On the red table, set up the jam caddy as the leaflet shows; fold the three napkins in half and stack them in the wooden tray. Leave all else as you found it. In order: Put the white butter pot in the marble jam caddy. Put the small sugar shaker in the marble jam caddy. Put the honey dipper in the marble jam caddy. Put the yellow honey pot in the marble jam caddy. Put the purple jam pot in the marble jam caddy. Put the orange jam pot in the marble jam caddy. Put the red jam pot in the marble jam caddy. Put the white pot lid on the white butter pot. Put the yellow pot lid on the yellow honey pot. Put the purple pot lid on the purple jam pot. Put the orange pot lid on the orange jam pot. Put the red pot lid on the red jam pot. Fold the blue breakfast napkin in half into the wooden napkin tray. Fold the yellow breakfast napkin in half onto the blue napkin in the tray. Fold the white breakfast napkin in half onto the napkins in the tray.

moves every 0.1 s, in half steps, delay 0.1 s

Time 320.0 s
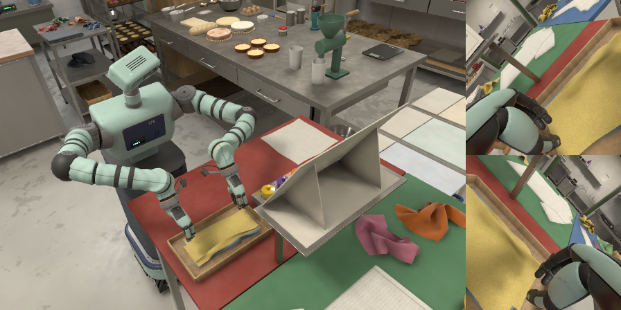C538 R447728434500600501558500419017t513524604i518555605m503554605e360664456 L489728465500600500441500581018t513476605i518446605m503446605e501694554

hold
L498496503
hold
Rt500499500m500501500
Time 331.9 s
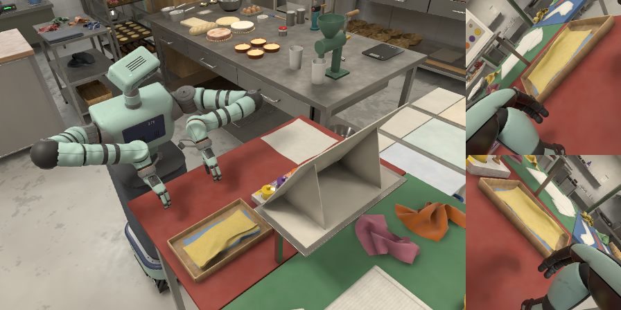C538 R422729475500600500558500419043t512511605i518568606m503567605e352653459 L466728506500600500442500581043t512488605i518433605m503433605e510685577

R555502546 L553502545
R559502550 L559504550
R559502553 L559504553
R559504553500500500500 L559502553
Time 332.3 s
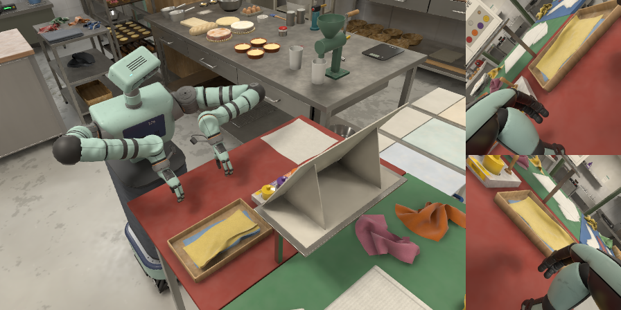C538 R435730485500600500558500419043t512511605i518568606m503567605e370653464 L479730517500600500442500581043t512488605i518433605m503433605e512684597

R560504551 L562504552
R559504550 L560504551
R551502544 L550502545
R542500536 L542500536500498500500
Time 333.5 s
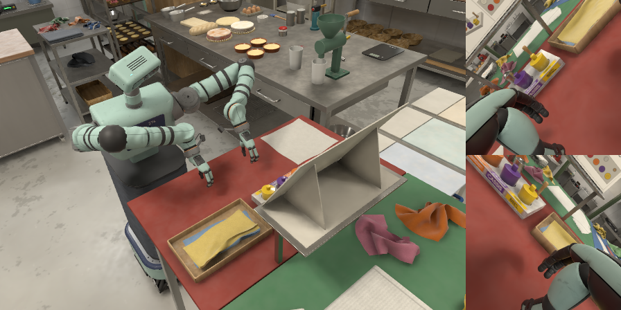C538 R457732503500600500558500419043t512511605i518568606m503567605e392657477 L501732535500600500441500581043t512488605i518433605m503433605e502672626

hold
hold
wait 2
B500502500
B500509500
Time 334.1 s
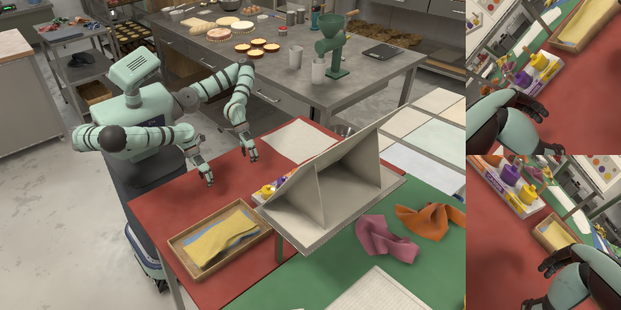C538 R458732503500600500558500419043t512511605i518568606m503567605e392657478 L501732535500600500441500581043t512488605i518433605m503433605e503672626

B500518500
B499527500
B499536500
B499545500
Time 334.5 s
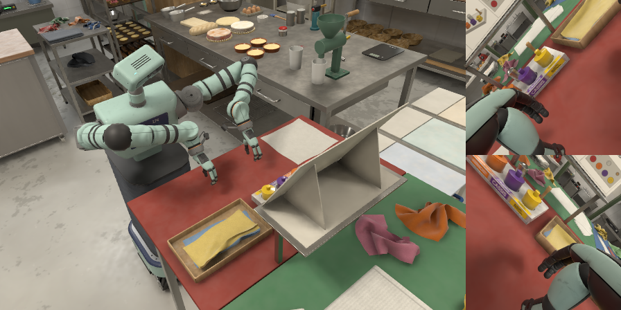C538 R465732508500600500558500419043t512511605i518568606m503567605e402657485 L508732540500600500441500581043t512488605i518433605m503433605e512671633

B499552500
B499557500
L499498502 B499561501
B499564501
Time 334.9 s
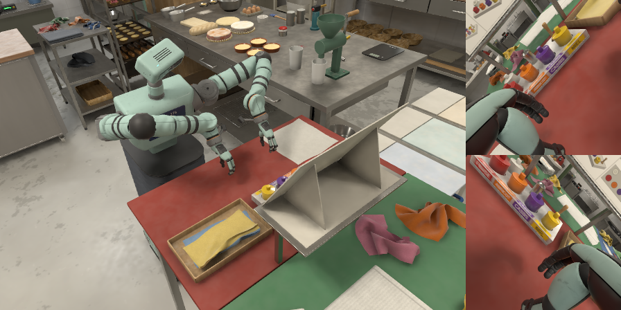C538 R484732523500600500558500419043t512511605i518568606m503567605e422657500 L528732555500600500441500581043t512488605i518433605m503433605e532672648

B498566500
B498567500
B499566500
B499564500
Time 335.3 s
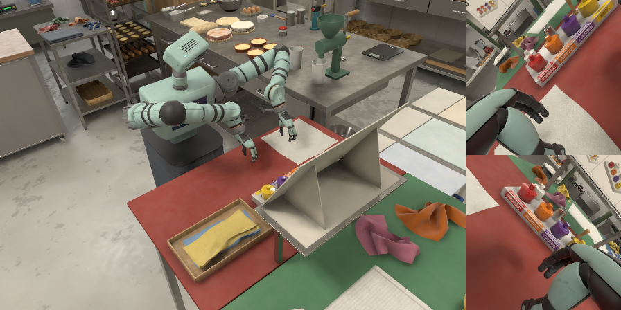C538 R508732541500600500559500419043t512511605i518568606m503567605e445657518 L551732573500600500441500581043t512488605i518433605m503433605e555672666

B499560500
B499554500
B499548501
B499541501
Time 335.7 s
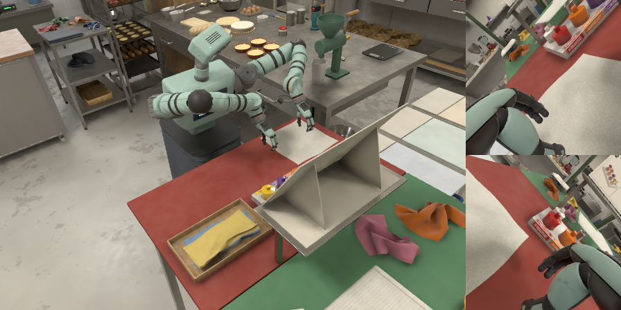C538 R529732557500600500558500419043t512511605i518568606m503567605e465657532 L572732589499600500441500581043t512488605i518433605m503433605e575672681

B499533500
B499524500
B500514500
hold
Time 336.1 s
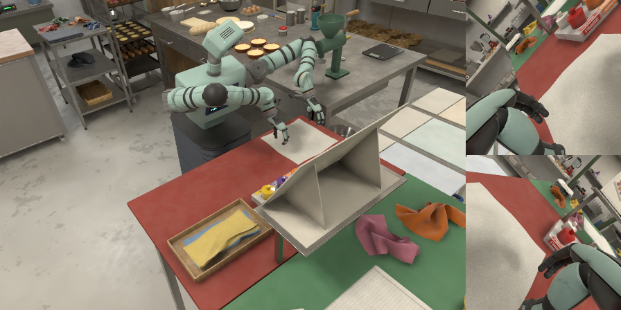C538 R539732565500600500559500419043t512511605i518568606m503567605e473657539 L583732597499600500441500581043t512488605i518433605m503433605e584672687

hold
hold
hold
hold
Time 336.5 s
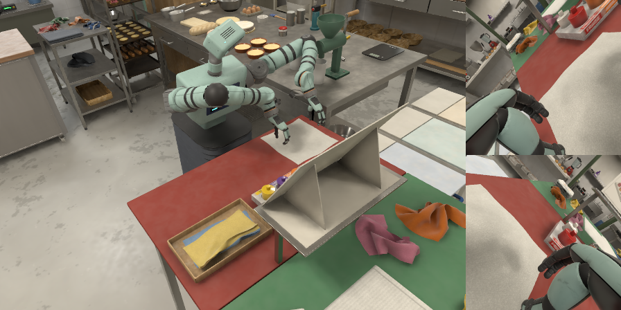C538 R539732565500600500559500419043t512511605i518568606m503567605e474657539 L582732597500600500441500581043t512488605i518433605m503433605e584672688

hold
hold
hold
R496502500 L496502500
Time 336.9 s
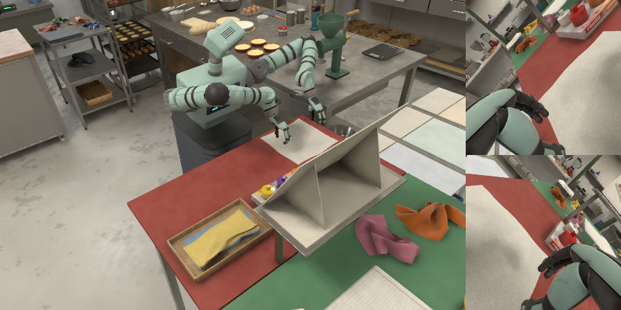C538 R540732565500600500559500419043t512511605i518568606m503567605e474657539 L583732597500600500441500581043t512488605i518433605m503433605e584672688

R495508501 L497508501
R495514501 L498512499
R496518500 L497516498
R494522499 L497522498
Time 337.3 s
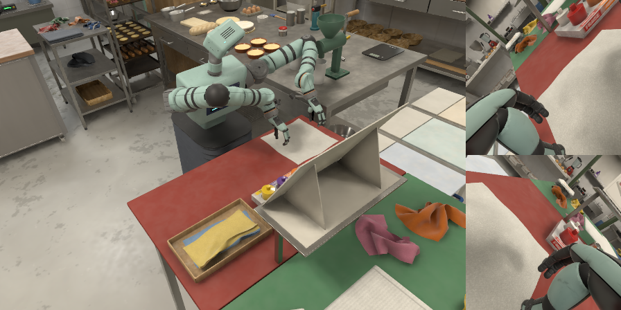C538 R539735565500600500559500419043t512511605i518568606m503567605e475659539 L583735597500600500441500581043t512488605i518433605m503433605e585673687

R493524500 L496524500
R495522501 L496522500
R497518501 L497518501
R497512501 L497514501
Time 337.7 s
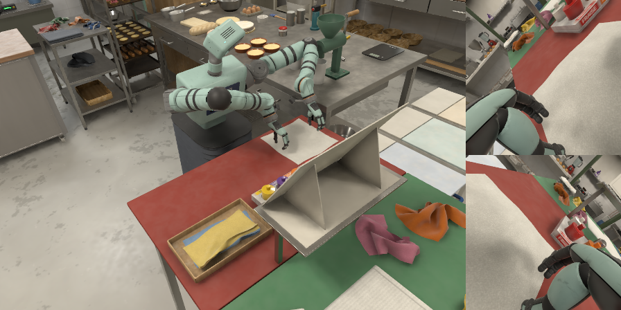C538 R538741565500600500559500419043t512511605i518568606m503567605e476662539 L583740596500600500441500581043t512488605i518433605m503433605e586676685

R497508501 L497508501
R497506501 L497504501
R497504501 L497502501
L497500501
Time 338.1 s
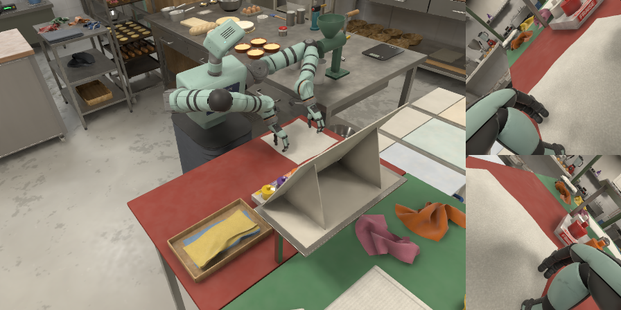C538 R538743565500600500559500419043t512511605i518568606m503567605e477663539 L583743596500600500441500581043t512488605i518433605m503433605e587677685

hold
hold
R497498501 L497498501
R497500501 L499502502501502498500
R499504502 L499504502
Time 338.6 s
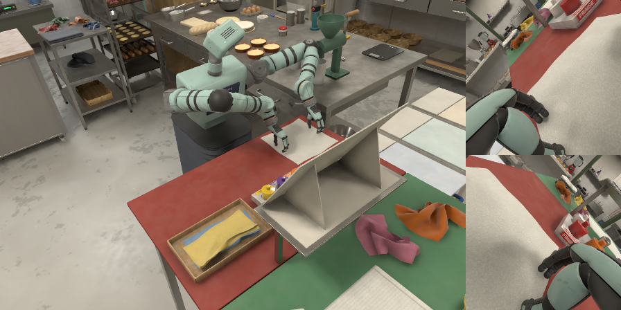C538 R538744565500600500559500419043t512511605i518568606m503567605e477664539 L583744596500600500441500581043t512488605i518433605m503433605e587678685

hold
R497500501 L497500501
hold
R497500501 L497500501
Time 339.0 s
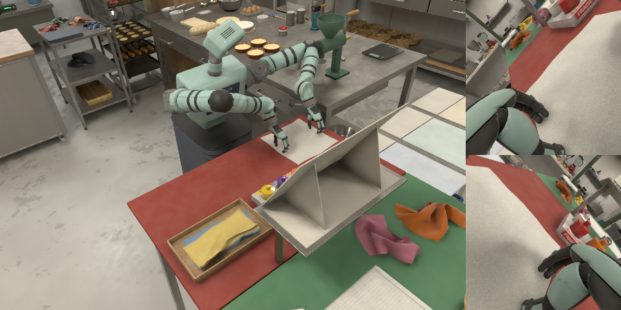C538 R539744565500600500559500419043t512511605i518568606m503567605e477664539 L583744597500600500442500581043t512488605i518433605m503433605e587678685

Ri500500499
L497502501t501501500
R498500499
hold
Li500499500
hold
Lt501502500
Lm501500501
hold
R497502501 L497502501500500500500
hold
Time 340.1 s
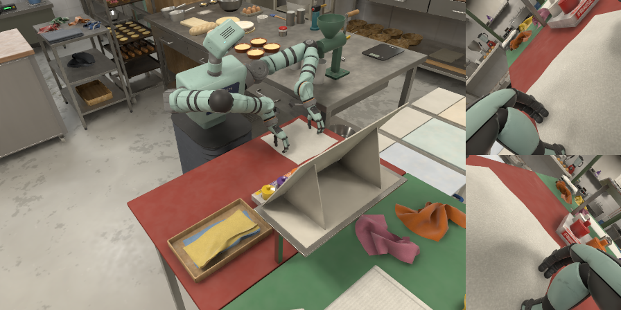C538 R539744565500600500559500419043t512511605i518568605m503567605e477664539 L583744597501600500442501581044t513489604i518432605m504433605e587678685

L497502501500500500500m500499501
Rt500503500i500497501m500498501 Lt500498500i500503500m500503500
Rt500508500i500492500m500492500 Lt500492500i500509500m500508500
Rt500512500i500488500m500488500 Lt500488500i500512500m500512500
Rt500503500i500497500m500498500 Li500508500m500501500
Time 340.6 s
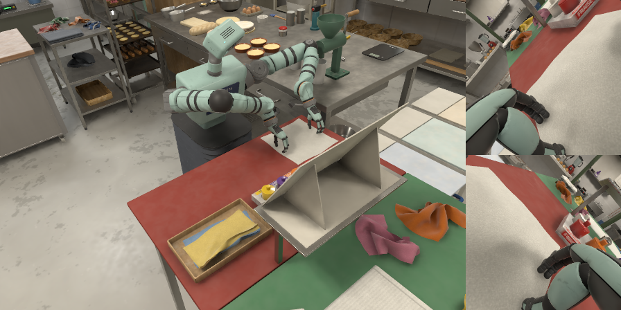C538 R539744565500600500559500419034t512516605i518560605m503566606e477664539 L583744596501600500442501581035t513485605i518440605m504435606e587678685

R497504501t501513497i499493498m500493498 Lt500496500i500505500m500499499
Rt502525492i499485496m501488497 Lt500499500i500503500
Rt504532487i499480493m501485496 Lt501490498i500507498m500507499
Rt503525489i500484494m500488497 Lt502478493i499515495m500511498
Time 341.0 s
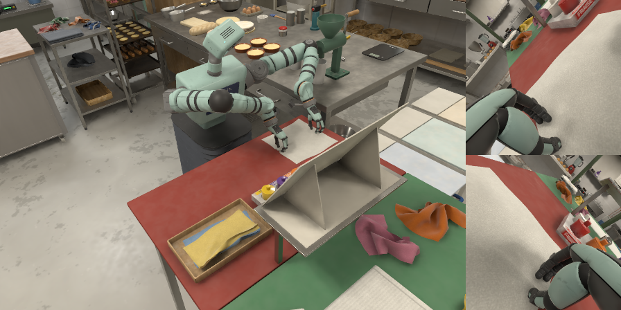C538 R539745565500600500559500419002t514536600i517547602m504555603e478665539 L583744597501600500442501581026t513479604i518444605m504436605e587678685

Rt502515493m500492498 Lt504469486i499521491m500514496
Rt502512496i500490497m500495500 Lt503474488m500511497
Rt501508497i499492498m500496500 Lt502486494i499511496m500507499
Rt500504499i499494499m500497500 Lt502492498i499508498m500501501
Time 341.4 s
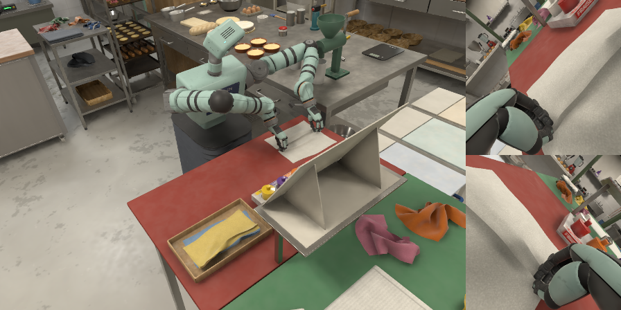C538 R539745565500600500559500419000t514537600i518548603m504552603e477664539 L583745597501600500442501581000t513462600i517454603m504449602e587678685

Rt500501500i499496499m500498500 Lt501496499i499507498
Rt500498502i499498500m500499501 Lt501499501i500505499m500500501
Rt499496502i500499500 Lt500502502i500503500
Rt499495502i500500501 Lt500504502i500502500m500500501
Li500501500
Rt500497502i500501501m500500501 Lt500504502
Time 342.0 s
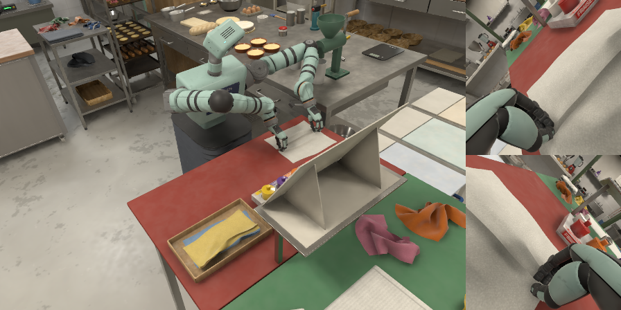C538 R539745565500600500559500419004t513532603i518547604m504551604e477664539 L583745597501600500442501581002t513465602i517455604m504449604e587678685

Rt500497501 Lt500505502i500500501m500499501
Li500499501
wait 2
Lt500503501
Rt500501500m500499500
Rt500505499i500498499m500498500
Rt501508497i500495498m500497499
hold
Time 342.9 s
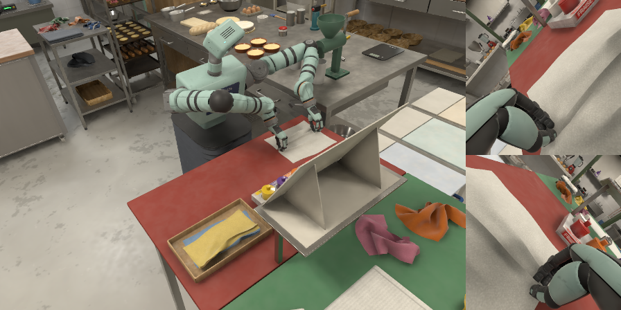C538 R539745565500600500559500419002t513533603i518546604m504550604e477664539 L583744597501600500442501581004t513468603i517455605m504448605e587678685

Rt501506498
hold
Ri499497499
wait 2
L497494501
L497486501t500504501i500497501
L497476501t500504501i500496501
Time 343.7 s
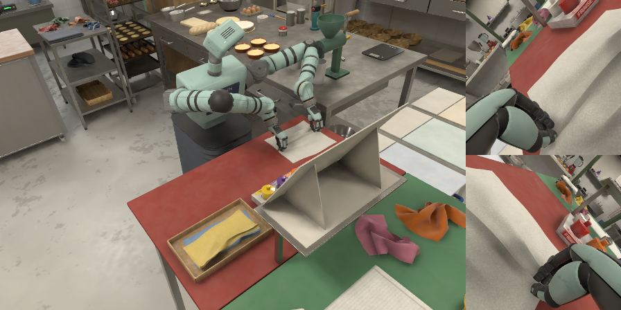C538 R539745565500600500559500419001t513534603i517546604m503550604e477664539 L583744597501600500442500581007t513470604i517454605m504448605e587677685

L496472502500500500500t500502500i500496500m500501500
L491474508504500505500
L485476514509500508500
L482482519513500510500
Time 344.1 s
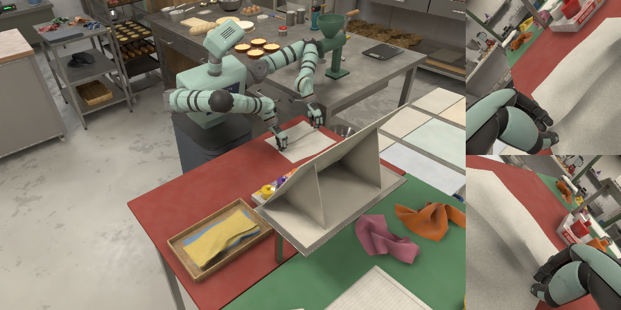C538 R539745565500600500559500419001t513534603i517546604m503550604e477664539 L581738599498600503442496581010t513472604i517450605m504449605e585674687

L478490522515500511500
L477496524515498511500
L476498525511498509500
L476502525509500508500
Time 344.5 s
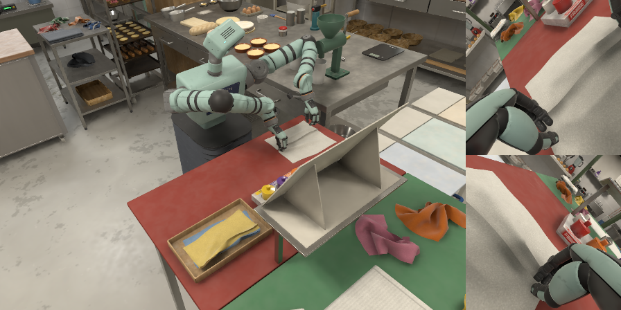C538 R539745565500600500559500419001t513534603i517546604m503550604e477664539 L576738604490599513442484580010t513472604i517450605m504449605e584672688

L477504524509500505500
L477504524507500504500
L477506524506500506500
L482510519507500504500e501512503
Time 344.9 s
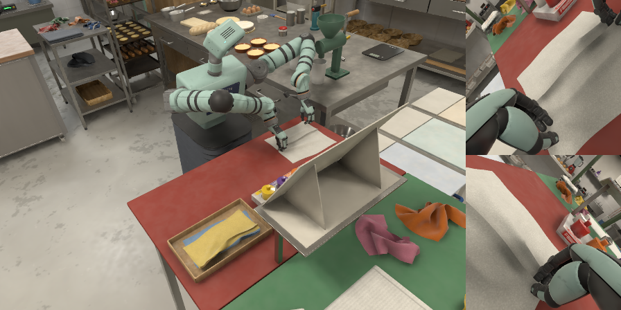C538 R539745565500600500559500419001t513534603i517546604m503550604e477664539 L572739610486597518443477579010t513472604i517450605m504449605e582670690

L485512514505500503500e504520505
L491512508e504520505
L496510502
L497508501
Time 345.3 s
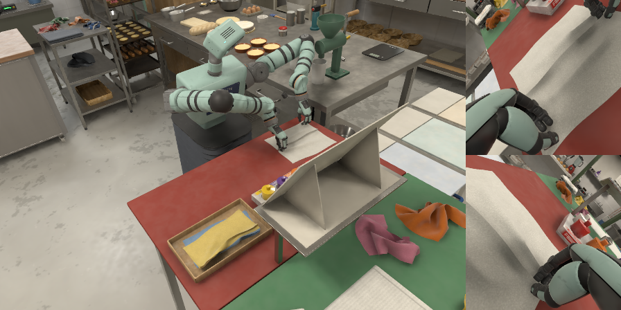C538 R539745565500600500559500419001t513534603i517546604m503550604e477664539 L570742612485597520443474578010t513472604i517450605m504449605e583673691

L497504501
L497502501
L497502501
L496500502e502512504
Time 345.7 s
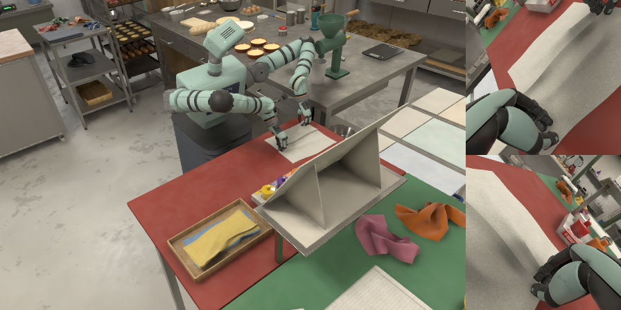C538 R539745565500600500559500419001t513534603i517546604m503550604e477664539 L570744612485597520443475578010t513472604i517450605m504449605e583674690

L494498506502502501500e502520508
L488500505502504501500e508566509
L494500515500498500500e501586526
L508496530499490497500e482498531
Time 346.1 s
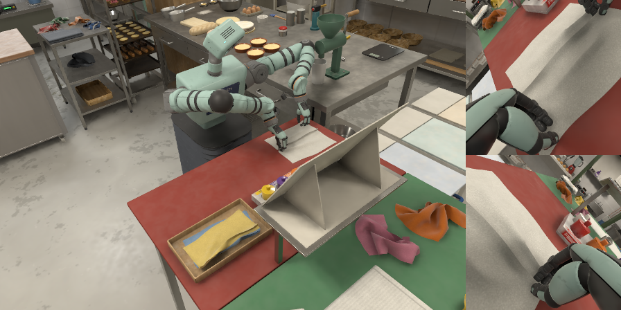C538 R539745565500600500559500419001t513534603i517546604m504550604e477664539 L569744613484597521444474578010t513472604i517450605m504449605e584685694

Rm500498500 L497496526501498498500i501499501e473402503
L478500510502506501500e483416485
L479500509e490466494
L488500514e493490505
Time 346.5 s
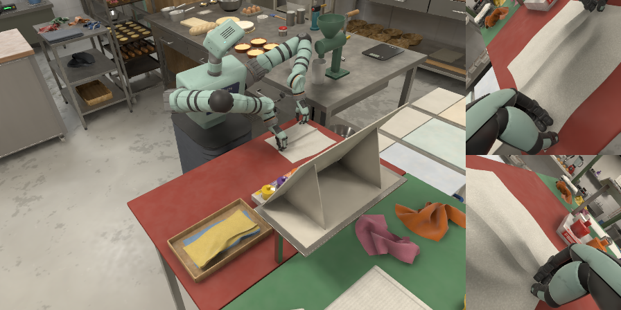C538 R539745565500600500559500419001t513534603i517546604m504549604e477664539 L567744617485597521443474578011t513472604i518449606m504449605e580671695

L492500514e493490505
Ri500496499m500498500 L494502510e496492500
L494502506i499502499e498494499
hold
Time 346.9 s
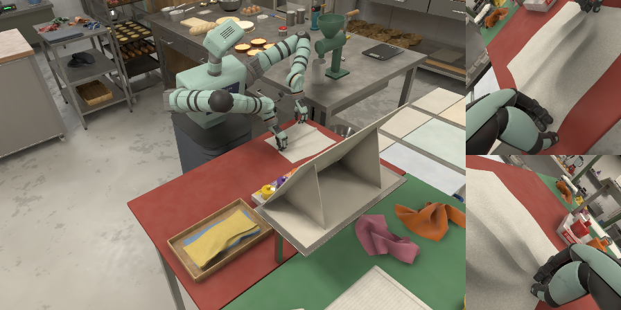C538 R539745565500600500559500419001t513533603i518545604m504549604e477664539 L567743618485597520443475578012t513472604i518447606m504449605e578670696

L497502505i499503499
hold
Rt501507498
hold
Li500501500
